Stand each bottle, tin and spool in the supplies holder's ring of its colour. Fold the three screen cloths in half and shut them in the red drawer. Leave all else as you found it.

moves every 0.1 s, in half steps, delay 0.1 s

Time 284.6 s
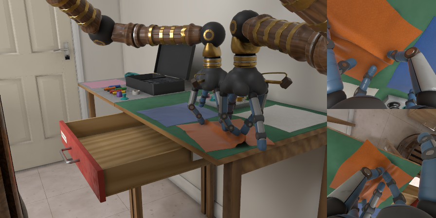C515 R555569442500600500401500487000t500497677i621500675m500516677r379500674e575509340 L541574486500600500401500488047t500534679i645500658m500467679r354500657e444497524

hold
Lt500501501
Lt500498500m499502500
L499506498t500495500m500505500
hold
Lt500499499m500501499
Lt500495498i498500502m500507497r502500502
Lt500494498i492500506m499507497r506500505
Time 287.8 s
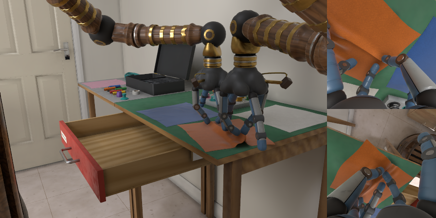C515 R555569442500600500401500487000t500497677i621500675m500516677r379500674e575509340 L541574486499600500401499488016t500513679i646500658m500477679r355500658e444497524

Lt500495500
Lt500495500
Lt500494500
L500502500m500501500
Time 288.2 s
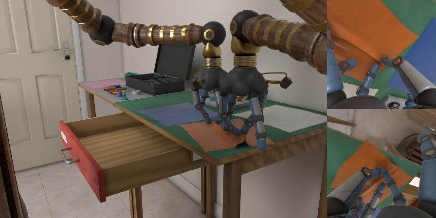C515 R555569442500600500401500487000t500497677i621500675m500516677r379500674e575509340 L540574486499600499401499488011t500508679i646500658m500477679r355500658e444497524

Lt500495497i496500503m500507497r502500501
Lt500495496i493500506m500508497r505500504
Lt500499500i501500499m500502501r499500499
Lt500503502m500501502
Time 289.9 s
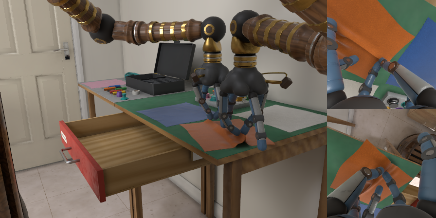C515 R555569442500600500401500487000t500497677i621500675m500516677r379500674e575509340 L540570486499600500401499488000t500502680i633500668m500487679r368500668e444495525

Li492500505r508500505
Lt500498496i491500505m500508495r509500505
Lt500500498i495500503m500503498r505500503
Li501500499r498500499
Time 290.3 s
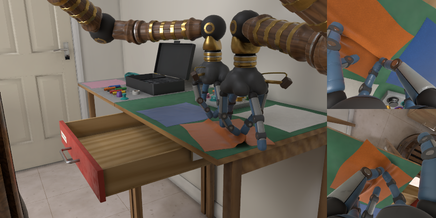C515 R555569442500600500401500487000t500497677i621500675m500516677r379500674e575509340 L540569486499600499401499488000t500504678i623500674m500489678r377500674e444495525

R499498498 L499498498t500503500i507500496m500499500r493500496
R499494498 L500496500t500511500i515500491m500490501r485500491
R498490501500502500500 L498492501t500522501i516500489m500481501r481500487
R497488503500504500500 L498488501t500523501i515500489m500481501r483500487
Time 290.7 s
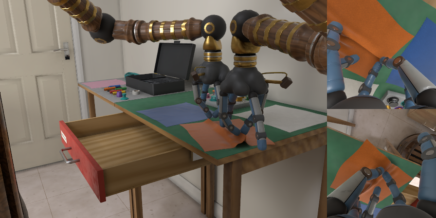C515 R555569442500600500401500487000t500497677i621500675m500516677r379500674e575509340 L541569486499600499401499488000t500507678i625500672m500488678r375500672e444495525

R497486503500506500500 L498486501i511500491m500488501r489500491
R498482501500510500500 L497484503i507500495
R498482501500512500500e505492509 L497484503i504500497
R497482503500510500500e510484510 L500484503502500499500
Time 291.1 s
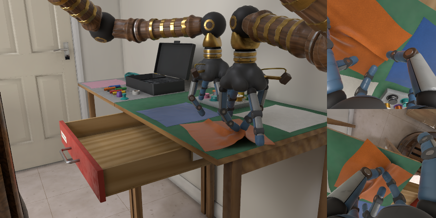C515 R555566443500600500400500492000t500497677i621500675m500516677r379500674e575509341 L540566487499600499401499488043t500531679i645500658m500469679r355500658e444494526

R497482503500510500500e513480510 L500484503
R497484503500512500500e513478510 L497484503
R497484503500512500500e513476510 L497484503
R498482501500510500500e515476509 L498484501
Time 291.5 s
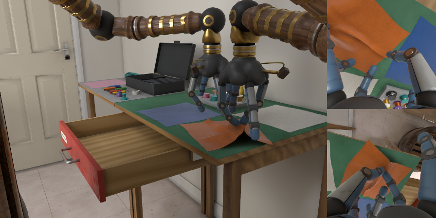C515 R555563444500600500400500500000t500497677i621500675m500516677r379500674e578505343 L540564488499600500401499488043t500532679i646500658m500469679r354500657e444492527

R498484501500508500500e515476509 L498486501
R498484501501506502500e514476507 L498488501
R498486501501504502500e508482506 L498488501
R497490500 L497492500
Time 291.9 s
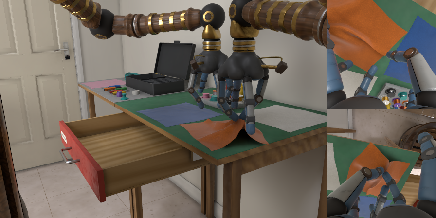C515 R555560444500600500400500507000t500497677i621500675m500516677r379500674e581499344 L540561488499600500401499488043t500532679i646500658m500469679r354500657e444491528

L499494498
hold
hold
L499502498t500499500m500501500
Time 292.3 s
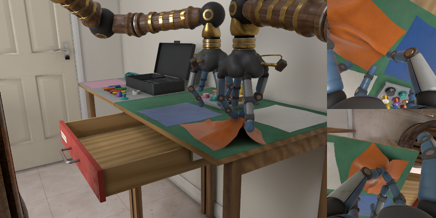C515 R555558445500600500400500509000t500497677i621500675m500516677r379500674e581498344 L540559489499600500401499488043t500532679i646500658m500469679r354500657e444490528

L497506497t500495500m500505500
L496510495500500497500t500495500
L498514494t500495500m500505500
L496516493500502500500t500495500m500505500
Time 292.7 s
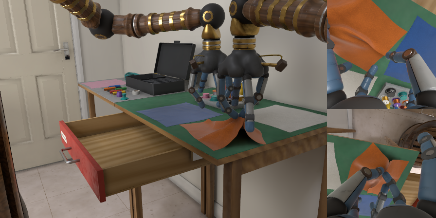C515 R555558445500600500400500509000t500497677i621500675m500516677r379500674e581498344 L540561488500600500401500488036t500528679i646500658m500472679r354500657e443491527

L496518493t500498499m500503499
L496518493500502500500t500495498i496500503m500507497r504500504e503504497
L496518493t500499500i501500500m500501500r500500501e503504497
L498518494502502499500t500497499i498500501m500504498r502500502e502506496
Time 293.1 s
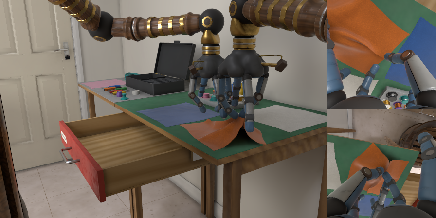C515 R555558445500600500400500508000t500497677i621500675m500516677r379500674e581499344 L540564487500600500401500489028t500524678i646500658m500476678r354500657e443493527

L498520494t500496498i494500505m500506497r505500504
L498518494500502500500t500501500i502500499m500499500r499500498
L497518497499502498500t500499500i501500500m500501500r498500498
L497518497t500498499i493500506m500503499r501500500
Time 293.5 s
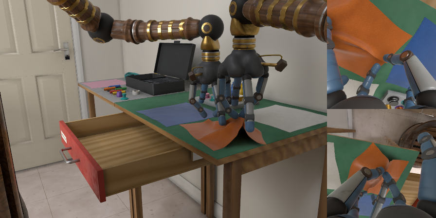C515 R555558445500600500400500508000t500497677i621500675m500516677r379500674e581498344 L539569486500600500400500490018t500520677i642500661m500482676r361500663e443495526

L497516497500502500500i492500507r505500503
L499510496t500498499i491500507m500504498r506500505
L500506497t500503503i508500493m500495504r488500490
Lt500503502i509500492m500497502r486500489
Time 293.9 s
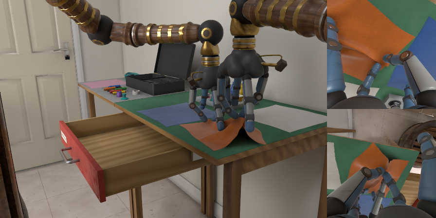C515 R555558445500600500400500508000t500497677i621500675m500516677r379500674e581498344 L539573486500600500400500492014t500518676i636500666m500484675r368500669e442496525

Lt500498499i506500495m500503499r494500495
Lt500501501i505500496m500497501r496500496
hold
Lr495500496
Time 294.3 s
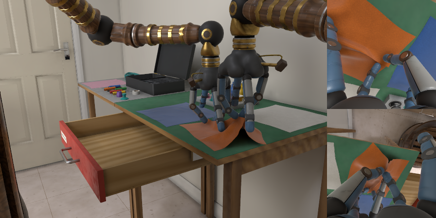C515 R555558445500600500400500508000t500497677i621500675m500516677r379500674e581498344 L539574486500600500400500492016t500519677i640500663m500483676r358500662e443497525

Lt500501500i505500496r497500497
L499500498r496500496
L499502498i502500498
L499504498
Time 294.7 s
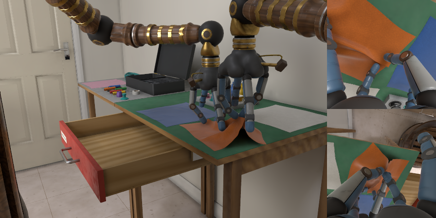C515 R555558445500600500400500508000t500497677i621500675m500516677r379500674e581498344 L539574486500600500400500492023t500522679i645500659m500479678r356500660e442497525

L499504498
L499504498
hold
hold
Lt500508501m501493501
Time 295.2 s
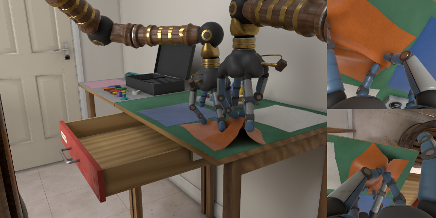C515 R555558445500600500400500508000t500497677i621500675m500516677r379500674e581498344 L539574486500600500400500492023t500521678i646500658m499478679r354500657e443497525

Lt500515500m501485500
Lt500518501m501483500
Lt500517501m500485500
L496504498t500512502m500489501
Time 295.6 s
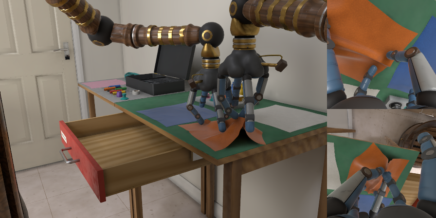C515 R555558445500600500400500508000t500497677i621500675m500516677r379500674e581498344 L540575486500600500400500492048t500533677i646500658m500466678r354500657e443497525

Lt500507502m500495501
L497502500t500498501i497500502m500505500r503500503
Lt500495500i493500506m500510498r508500506
L497504500i492500506
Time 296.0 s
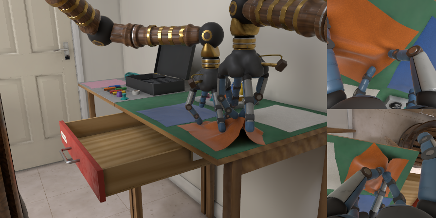C515 R555558445500600500400500508000t500497677i621500675m500516677r379500674e581498344 L539575485500600500400500492053t500536677i644500659m500464678r355500659e443497524

Lt500496499i492500506r508500506
Lt500496499i492500506m500503499r508500506
Lt500502501i508500494m500496502r492500494
Lt500499500i506500496m500500501r494500496
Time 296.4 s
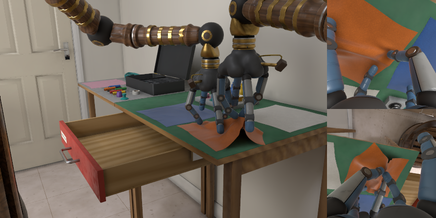C515 R555558445500600500400500508000t500497677i621500675m500516677r379500674e581498344 L539575485500600500400500492043t500534677i635500666m500471676r366500666e443497524

Lt500497499i496500503m500503499r504500503
Li492500506r508500506
L500502500i492500506m500503499r508500506
Ri501500499r499500499 Lt500498500i492500505m500500501r508500505
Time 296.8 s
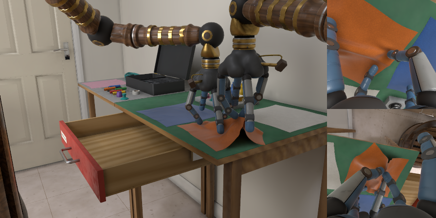C515 R555558445500600500400500508000t500497677i621500675m500516677r379500674e581498344 L539575485499600500400499492042t500534677i635500666m500473676r365500666e443497524

R499498498500502500500i502500499m500498499r498500499 L500498500t500504502i512500490m500495503r488500490
Ri503500499 Lt500502501i513500490m500497502r487500490
Ri503500499r497500499 L500498500t500503501i513500490m500496502r487500490
L499498498500500500500t500498501
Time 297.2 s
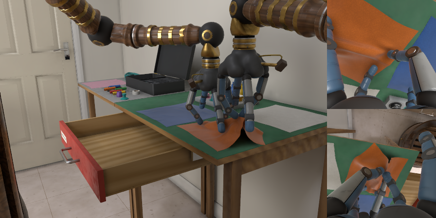C515 R555558445500600500400500509000t500497677i624500673m500516677r377500673e581499344 L539575486500600500400500492045t500535678i643500660m500470678r357500660e443497525

Ri501500499
Rt500503499i499500500m500497499r501500500 L499498498t500500501
Rm500497498r502500501 L499496498t500498499i499500501m500505499r501500501
Ri498500501m500496498r502500501 L500494500t500496498i495500504m500508497r507500506
R499498498500502500500i498500501r502500501 L502490499i492500507m500508497
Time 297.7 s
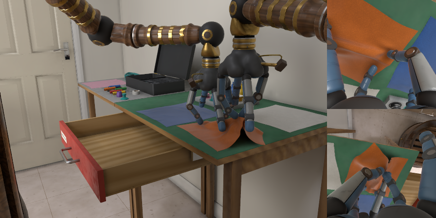C515 R555558445500600500400500509000t500498678i624500673m500517677r376500673e581499344 L539574486500600500400500492045t500534679i646500658m500469678r355500658e443497525

R499498498500504500500 L503488500t500500501i502500498m500496501r498500498
R499498498500506500500 L504490499m500493503
L506494501
R499500498500504500500i499500501 L508498501i504500496
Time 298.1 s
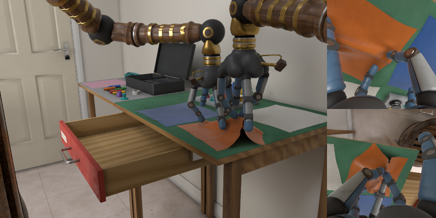C515 R555558445500600500401500511000t500498678i622500674m500517677r378500674e581499344 L540572486500600500400500492039t500531678i642500661m500473677r358500661e444496525

R499500498500504500500r501500500 L508500504r499500499
R499498498499504498500 L506504501i504500496
L502504499i505500496
R497498500500502500500 L499504498
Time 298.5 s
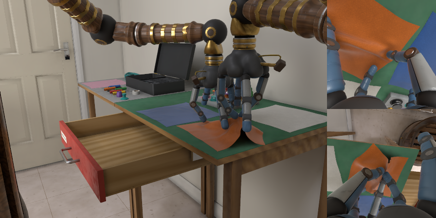C515 R555558444500600500401500515000t500498678i621500675m500517677r379500674e581499344 L542573486500600500400500492044t500532679i643500661m500469679r354500658e445496524

Li503500497
R497500497 L499500498
hold
hold
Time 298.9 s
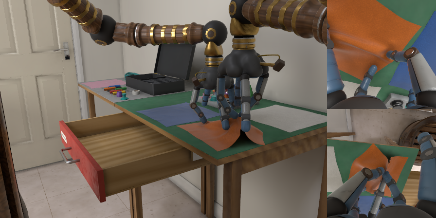C515 R555558444500600500401500516000t500498678i621500675m500517677r379500674e581499344 L542573486500600500400500492044t500532679i646500657m500469679r354500658e445496524

hold
L499500498
L499502498
L499504498
L499504498
hold
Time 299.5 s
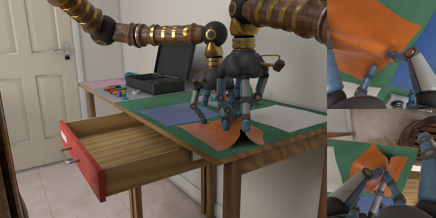C515 R555558444500600500401500516000t500498678i621500675m500517677r379500674e581499344 L542574486500600500400500492044t500532679i647500657m500469679r354500657e445497524

hold
Lt500495500m500505500
hold
Lt500495500m500506500
Lt500495500m500501499
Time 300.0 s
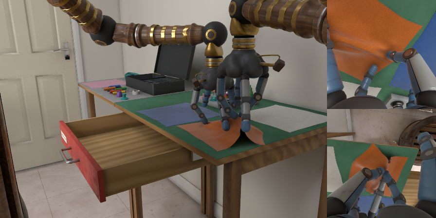C515 R555558444500600500401500516000t500498678i621500675m500517677r379500674e581499344 L543574486500600500400500492039t500529679i647500657m500470680r354500657e445497524

Lt500495500
Lt500495500
Lt500499499i499500501m500504499
Lt500497498i494500505m500508498r505500505
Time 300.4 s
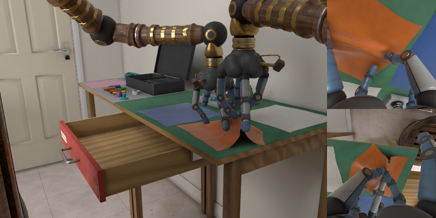C515 R555558444500600500401500516000t500498678i621500675m500517677r379500674e581499344 L542574486500600500400500492033t500524679i647500657m500471679r354500658e445497524

Lt500497500i499500500m500501501r499500500
Lt500496501i501500499m500503501r499500499
Lt500502501m500503501
Lm500505500
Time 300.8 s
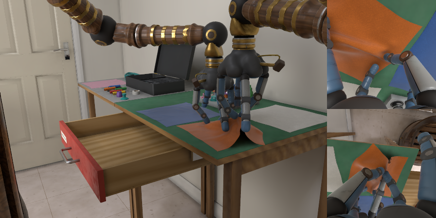C515 R555558444500600500401500516000t500498678i621500675m500517677r379500674e581499344 L542574486500600500400500492026t500521679i644500659m500475679r355500659e445497524

Lm500505500
Lm500505500
Lm500506500
Lt500496499i499500501m500504498r497500498
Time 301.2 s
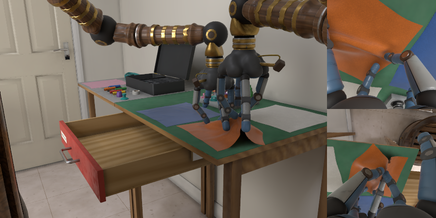C515 R555558444500600500401500516000t500498678i621500675m500517677r379500674e581499344 L543574486500600500400500492025t500524679i646500657m500479679r357500661e445497524

Lt500494498i494500505m500507496r501500501
Lt500494498i492500506m500506496r504500503
Li492500506r507500505
Li492500506r506500505
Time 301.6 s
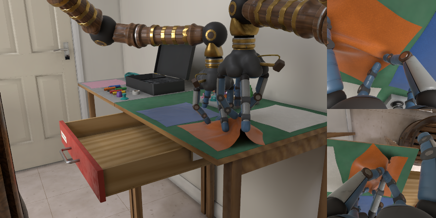C515 R555558444500600500401500516000t500498678i621500675m500517677r379500674e581500344 L542574486500600500400500492015t500519678i643500660m500485677r357500660e445497524

Lr508500506
Li494500504r507500505
Li493500504r503500502
Li494500504r502500501
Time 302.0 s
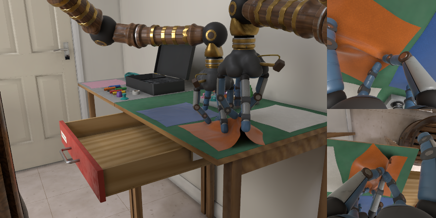C515 R555558444500600500401500516000t500498678i621500675m500517677r379500674e581499344 L542575486500600500400500492011t500517677i634500667m500487676r366500667e445497524

Li496500503r502500501
Lr503500502
Li498500501r503500502
hold
hold
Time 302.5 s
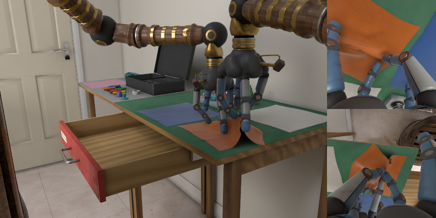C515 R555558444500600500401500516000t500498678i621500675m500517677r379500674e581499344 L542575486500600500400500492011t500517677i626500671m500487676r371500671e445497524

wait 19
L499500498
hold
L499500498
hold
hold
Li501500499m500503498r499500499
hold
hold
Li501500499m500502499r499500499
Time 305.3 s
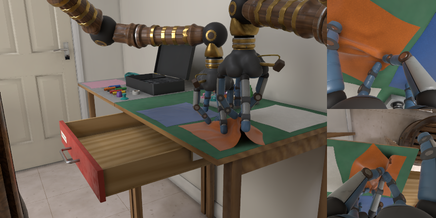C515 R555558444500600500401500516000t500498678i621500675m500517677r379500674e581499344 L542575486500600500400500492009t500517677i627500671m500488675r372500671e445497524

L497500500i501500499m500502499r499500499
hold
Li501500499m500502499r499500499
Li501500499r499500499
hold
Li502500499m500502499r499500499
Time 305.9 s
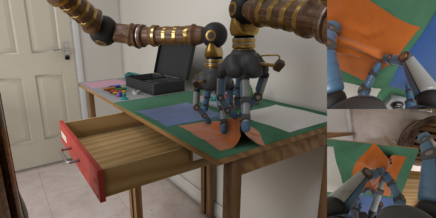C515 R555558444500600500401500516000t500498678i621500675m500517677r379500674e581499344 L542575486500600500400500492007t500517677i628500669m500490674r370500669e445497524

Li502500498r499500499
hold
Li502500499m500502499r499500499
Li504500498r499500499
Li503500498m500503498
Lm500503498r499500499
Li501500499m500503498
Li502500498m500503498r499500499
Lm500503498
Li502500498m500503498r499500499
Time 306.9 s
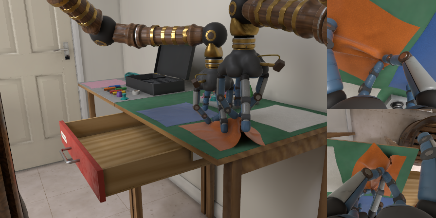C515 R555558444500600500401500516000t500498678i621500675m500517677r379500674e581499344 L542575486500600500400500492001t500517677i634500665m500496670r368500667e445497524

Li503500498m500503498r499500499
Li503500498m500503498r499500499
Li503500498m500503498r498500498
Lm500503498
Li502500499m500503498r497500498
Li501500499m500503498r497500498
Lt500501502i508500496m500484512r489500493
L500496500t500498502m500485512
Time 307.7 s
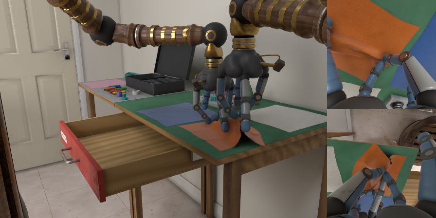C515 R555558444500600500401500516000t500498678i621500675m500517677r379500674e581499344 L542575486500600500400500492000t500517677i639500662m500501667r365500664e445497524

L500492500
L499488498t500497499i499500501m500501500r499500500
L497482497t500490494i497500503m500514492r504500503
L497480497t500499500i502500498m500499500r500500501
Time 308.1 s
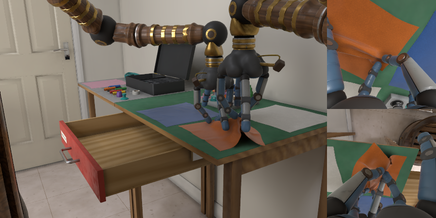C515 R555558444500600500401500516000t500498678i621500675m500517677r379500674e581500344 L542574486500600500400500492008t500515679i645500659m500487678r354500657e445497524

R499498498 L497480497i502500498m500494503r499500499
L497480497
L495482497t500501501m500497502e504488505
L492482496
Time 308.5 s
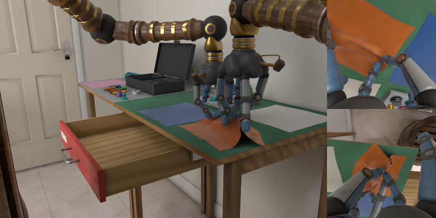C515 R555558444500600500401500516000t500498678i621500675m500517677r379500674e581499344 L542569486500600500400500492006t500513678i646500658m500487678r355500658e445495525

L492482496
L493486495
L495490497
hold
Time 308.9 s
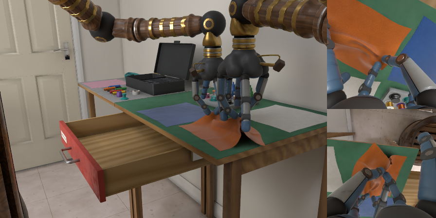C515 R555558444500600500401500516000t500498678i621500675m500517677r379500674e581499344 L541566485500600500400500492008t500514679i646500657m500486679r354500658e444493526

L499498498
hold
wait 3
Lm500494500
hold
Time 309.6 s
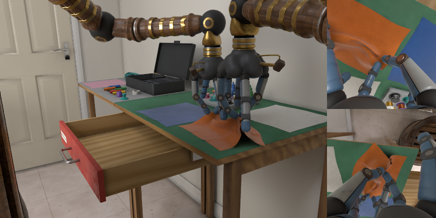C515 R555558444500600500401500516000t500498678i621500675m500517677r379500674e581499344 L540565485500600500400500492008t500514679i646500657m500486679r354500658e444493526

Lm500494500
Lm500494500
Lm500494500
Lm500494500
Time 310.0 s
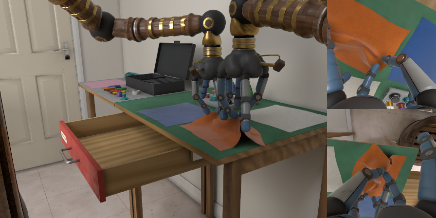C515 R555558444500600500401500516000t500498678i621500675m500517677r379500674e581499344 L540565485500600500400500492014t500514679i646500657m500480679r354500658e444493526

Lm500494500
Lm500494500
Lm500494500
Lm500494499
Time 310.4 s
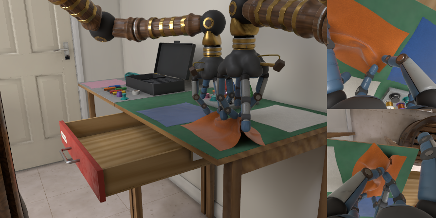C515 R555558444500600500401500516000t500498678i621500675m500517677r379500674e581499344 L540565485500600500400500492022t500514679i646500657m500473678r354500658e444493526

Lm500494499
Lm500494499
Lm500493500
Lm500492501
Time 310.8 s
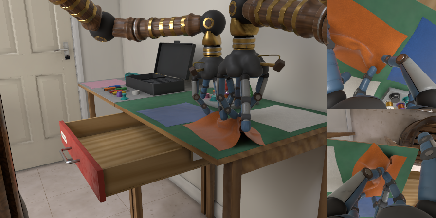C515 R555558444500600500401500516000t500498678i621500675m500517677r379500674e581499344 L540565485500600500400500492029t500514679i646500657m500465677r354500658e444493526

Lm500491501
Lm500491501
Lm500491501
Lm500492501
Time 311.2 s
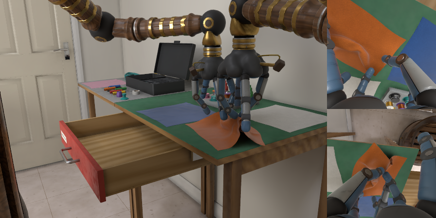C515 R555558444500600500401500516000t500498678i621500675m500517677r379500674e581499344 L540565485500600500400500492040t500514679i646500657m500454678r354500658e444493526

hold
Lm500497500
hold
hold
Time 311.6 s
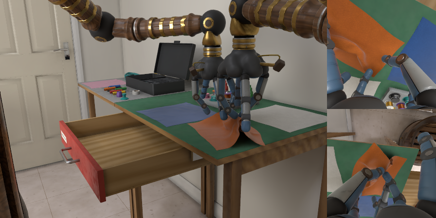C515 R555558444500600500401500516000t500498678i621500675m500517677r379500674e581499344 L540565485500600500400500492046t500514679i646500657m500448679r354500658e444493526

Lt500510501m500516500
L496500498t500525500m500511500
Lt500529500m500503499
L496502498t500526499m500491499
L493502498t500519500m500487500
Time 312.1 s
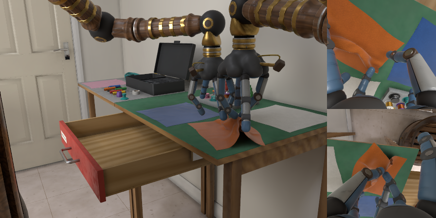C515 R555558444500600500401500516000t500498678i621500675m500517677r379500674e581499344 L540566485500600500400500492059t500536679i646500657m500458679r354500658e444493526

L493502498
L493502498
L495502497
L495502497
